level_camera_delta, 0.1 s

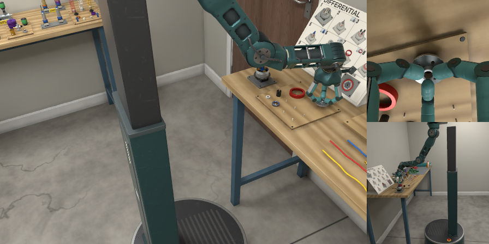R 467 815 1099, 0 100 0, -35 0 -94, 14, tips 0 -15 136, 14 8 136, -13 7 136. Base. Camera 830, -4 63 78, 100 6 0

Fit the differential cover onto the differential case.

R497485504500496500486t500503498i494497497m505497497 B500500500
